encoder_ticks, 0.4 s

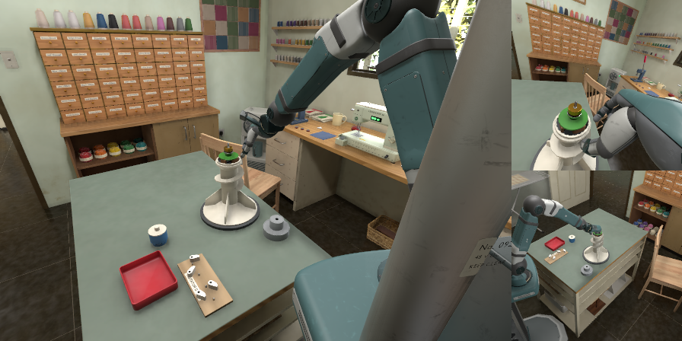R joints -18 23 111 -2 39, 631 223 287, 16 45 -88, 98 -21 7, 23, tips 15 20 124, 16 73 125, 6 43 74. Torso joints 693. Base. Camera -176 328 635, 87 -16 -46, -17 -99 2
1841,2309,3311,2020,2494,23,15,20,124,16,73,125,6,43,74,693,0,0,2048

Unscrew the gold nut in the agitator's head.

1817,2349,3222,2010,2674,27,15,17,124,15,76,125,6,43,75,693,0,0,2048
